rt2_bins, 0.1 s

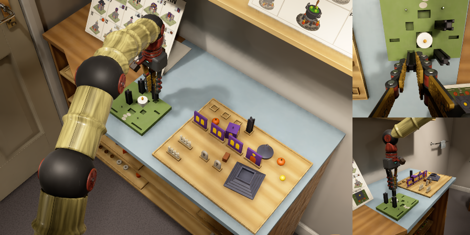R 805 36 95, 1 0 -100, 41 91 0, 17. Base. Camera -185 -347 1305, 58 18 -80, 29 -96 0

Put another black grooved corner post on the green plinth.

0 128 128 127 128 128 128 231 128 128 128
